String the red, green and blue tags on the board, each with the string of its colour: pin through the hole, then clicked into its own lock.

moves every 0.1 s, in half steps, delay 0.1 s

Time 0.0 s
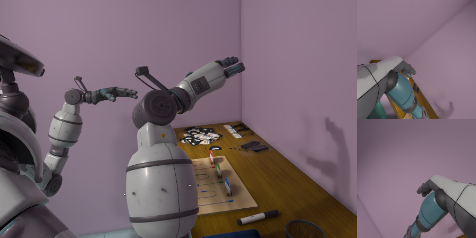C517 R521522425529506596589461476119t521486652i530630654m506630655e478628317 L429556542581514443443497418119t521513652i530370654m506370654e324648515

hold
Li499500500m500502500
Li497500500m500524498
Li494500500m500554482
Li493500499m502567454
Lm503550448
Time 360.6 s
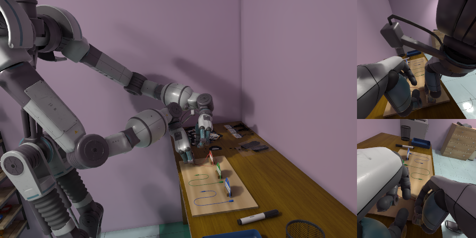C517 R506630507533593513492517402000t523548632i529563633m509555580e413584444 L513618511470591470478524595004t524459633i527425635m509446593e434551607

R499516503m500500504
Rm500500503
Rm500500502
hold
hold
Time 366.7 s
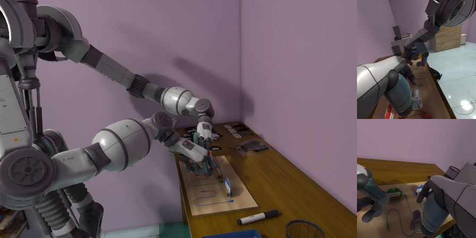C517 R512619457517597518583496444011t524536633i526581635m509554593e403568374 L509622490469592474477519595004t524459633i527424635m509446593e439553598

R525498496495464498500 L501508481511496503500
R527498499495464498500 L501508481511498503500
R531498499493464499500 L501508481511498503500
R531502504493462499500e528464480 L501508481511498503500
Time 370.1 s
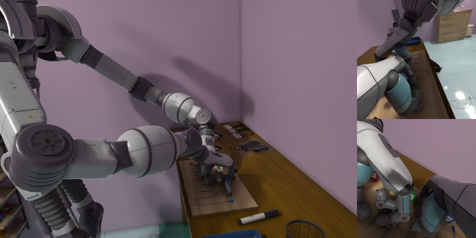C517 R531631459507599512598491517011t524536633i526581635m509554593e419554369 L509634477465593486471504596004t524459633i527424635m509446593e445555584

Lt500501501
hold
Rt501500501 Lt499501501
L500506500
R502504499t501499502 L502508499t499502501
L502508499500502500500t499502502
hold
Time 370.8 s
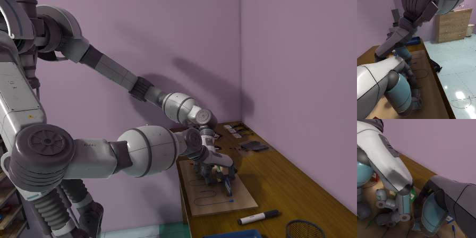C517 R531631459506599512598492517010t524537633i526581635m509554593e419554369 L509634477465593486471504596004t525459632i527424635m509446593e445556584

hold
Rt500501501i500497500 Lt499498501i500503500
Rt500503500i500495500 Lt499496501i500505500
Ri500495500
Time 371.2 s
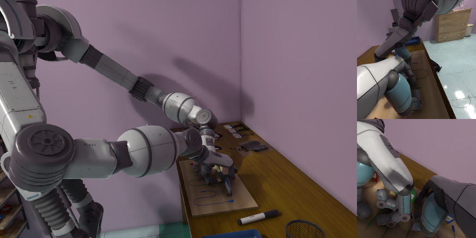C517 R531631459506599512598492517010t524537633i526581635m509554593e419554369 L509634477465593486471503596004t525460633i527424635m509446593e445555584

Rt500503500i500495500 Li501505500
Ri501495500 Lt499497500i501505500
Rt500502501i501495500 Li501505500
Rt500502501i501495500 Lt498497500i500505500
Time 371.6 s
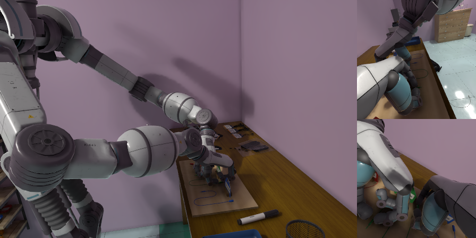C517 R531631459506599512598492517004t524539633i526575635m509554593e419554369 L509634477465593486471503596000t526456633i527430635m509446593e445555584

Rt500503501i500499500 Lt499497501i500503500
R502506499t500502499i500497498
Rt501505498i501494497m500500497 Lt499497501
Rt501507497i502491496m500499496 Lt499497501
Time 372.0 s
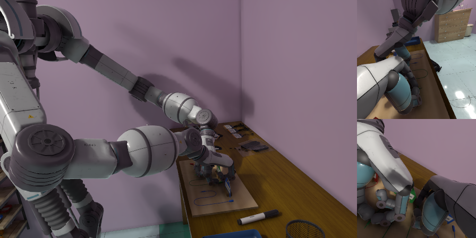C517 R531631459507599512598491517002t524541633i527572636m509554593e419554369 L509634477465593486471503596000t525453632i528435636m509446593e445555584

L499506498t499497501
Ri501492496m500500496 Lt498500501
Rm500500496 Lt499499499i501503498m500500499
Rm500500496 Lt500497498i501506497m500500497
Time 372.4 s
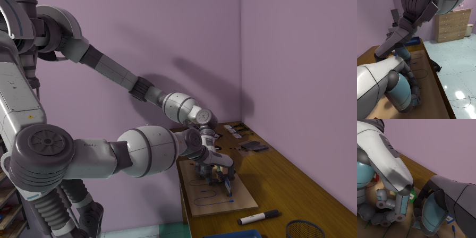C517 R531631459507599512598491517001t524540633i528572636m509553588e419554369 L509634477465593486471503596000t525451633i528434636m509446593e445555584

Rm500500496 Lt500495497i501508496m500501496
Li501507496m500500496
Rm500500496 Lm500500496
Lm500500496
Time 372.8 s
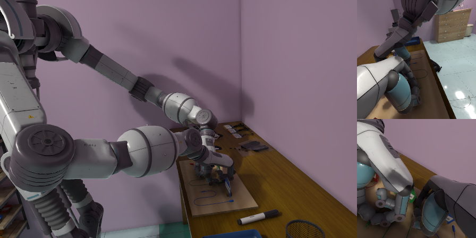C517 R531631459507599512598491517001t524540633i527572636m509554583e419554369 L509634477465593486472504596000t525452632i528435636m509446589e445556584

Rm500501497 Lm500500496
hold
Lm500500496
Rm500501499
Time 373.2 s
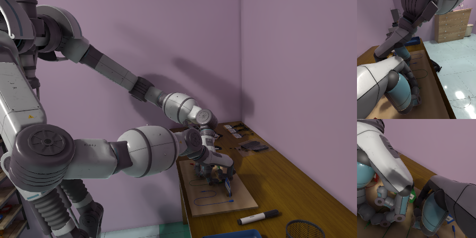C517 R531631459507599512598491517002t524540633i527572636m509555580e419554369 L509634477465593486472504596000t525452632i528435636m509446584e445556584

Lm500500496
R499504498 L501504502
R496500500 L501498502m500499498
R484498500500504500500 L500490504
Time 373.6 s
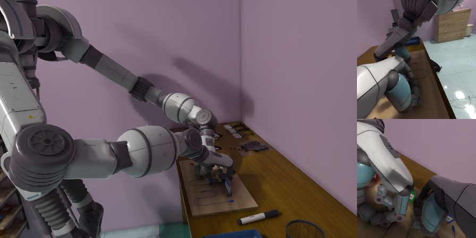C517 R531631459507599512598491517002t524540633i527572636m509555579e419554369 L509634477465593486472504596000t525452632i528435636m509446580e445556584

R466498496500512500500e474510489 L501482506t500495498m500498499
R456498494500518500500e467514488 L501470511t500497500i501504498
R459500495500516500500 L503460519503502501500t500498500i501503498m500499501e511474521
R471502497498512501500 L509458525505502502500m500500502
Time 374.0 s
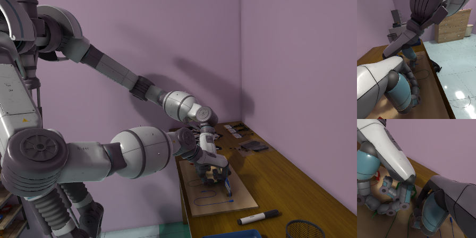C517 R525631458507599512599491510002t524540633i527571636m509556579e414556367 L509630478465593486472504596000t525452633i528435636m509444579e445554586

L512466523504502503500t500498499m500501502
R498504501 L506480515502502504500
R500504500500500500500
Lm500500501
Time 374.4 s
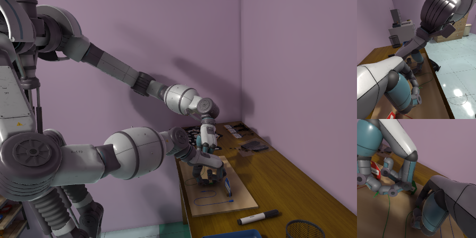C517 R521631457508599511600492504002t524540633i527571636m509556579e412557367 L511623482465593489473501596000t525452633i528435636m509445581e447549590

L500500500
hold
R500500500
hold
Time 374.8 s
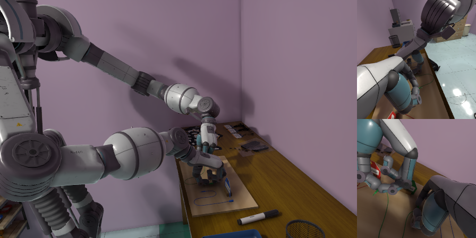C517 R521631457508599511600491504002t524540633i527571636m509556579e411557367 L511622483464593489473501596000t525452633i528435636m509445581e447549590

hold
hold
R500502500m500500501 Li500504498
R500504500t500504499i501498498m500499506
Rt500501500i500503499m500501509 Lt500497499
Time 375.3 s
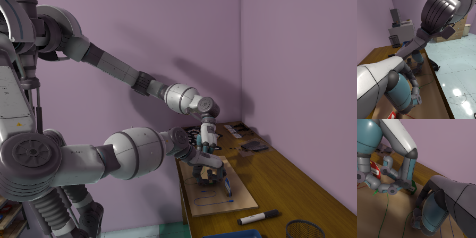C517 R521631457508599511600491504002t524541633i527571636m509555579e411557367 L511622483464593489473501596000t525452633i528435636m509445582e447549590

Rt499500500i500505499m500499512 Lm500500499
R498494501t500499500i499505500
R496486500
R487480498503508501500i499501500
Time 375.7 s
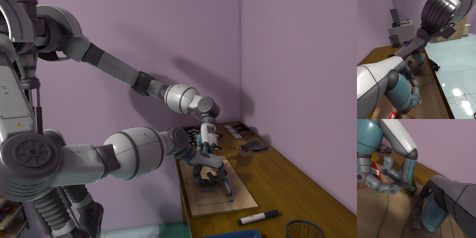C517 R521630458508599511600491504004t524541633i527576635m509554592e411557367 L511622483464593489473501596000t525452633i528435636m509445581e447549590

R480480497507518501500 L499500498
R473482496510528502500 L502498495
R471484497513532502500 L507494487
R470488500513534502500 L512488476
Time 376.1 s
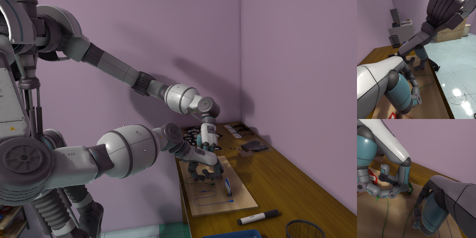C517 R517626457509598515599493489004t524540633i526577635m509554592e407559366 L511622482464593489473501596000t525452633i528435636m509445581e448549590

R473490501513536502500e473524510 L516484466
R478490505513536502500 L520480460
R486492508512536501500 L522478456
R490496510512534501500 L525476453
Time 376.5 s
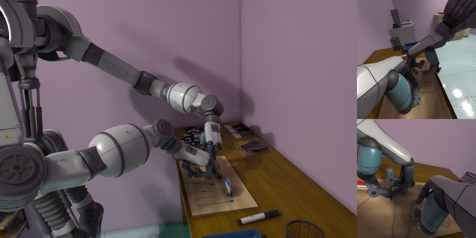C517 R512623457512597522594496466004t524540633i526577635m509554592e401565367 L515619476464593489473501596000t525452633i528435636m509445581e451548584

R491498509513534502500 L530478454
R495498512513536502500 L533484460495500498500
R495498512511536503500e497528540 L538492469486498496500
R497498515511534503500e499526541 L542500477481498494500
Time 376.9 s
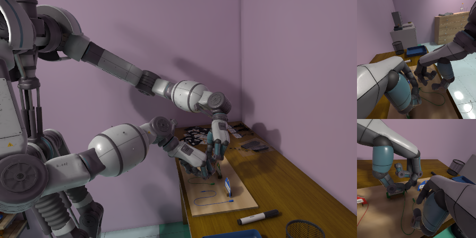C517 R511622459517594528582502443004t524540633i526577635m509554592e397571375 L521614466464592488473502596000t525452633i528435636m509445581e456547574

R500496516512534501500e498528544 L546500484479498495500
R499500514513536502500e498530547 L546506498485498497500
R500498513513536502500e499528548 L545512512489498497500t500496498i501505497m500500499
R503498514513534502500 L541514526t500495498
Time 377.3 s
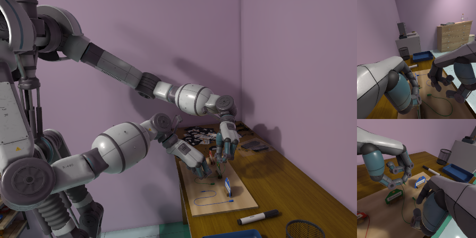C517 R510622462524591532562511422004t524540633i526577635m509554592e397577383 L532615463467591475472516595000t525452633i528435636m509445581e457549567

R506498515511534503500 L533518532t500494497i501506496
R512500518511536503500 L518520529i501507496m500499499
R521500523512536501500 L507516521t501493496i502508495
R527502524512536501500e521516566 L500516516t500494497i501507496
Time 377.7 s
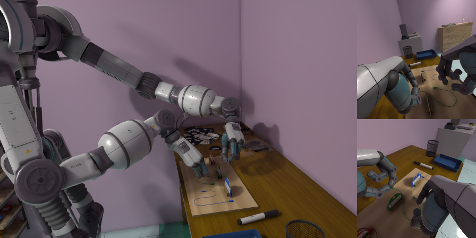C517 R512621466531589534540521411004t524540633i526577635m509554592e397583395 L537618469468591473472518594000t525452633i528435636m509444579e458549564

R530502522513536502500 L499516514t500496498i501504497m500500499
R534500521513534502500 L498516513t500497499i501504498m500501500
R532502522510534502500 L497512511i501504498m500501501
R526502518509528500500 L498510508
